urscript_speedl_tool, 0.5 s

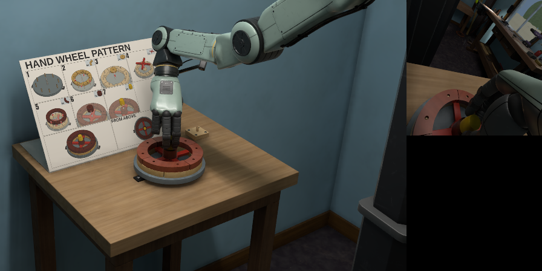R -40 760 1470, 0 100 -1, 2 -1 -100, 23, tips 19 31 149, 31 73 150, 8 74 151, -14 48 79. Base. Camera 854, 3 45 89, 100 -6 0

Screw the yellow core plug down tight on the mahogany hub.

speedl(in_tool([0.001, 0.001, 0.001, 0.01, 0.00, 1.04]), a=5)
rq_move(248)
set_thumb([0.006, 0.061, -0.020])
set_index([-0.005, -0.025, -0.010])
set_middle([-0.002, -0.024, -0.013])
set_ring([0.000, 0.000, -0.012])
set_base([0.000, 0.000, 0.000])
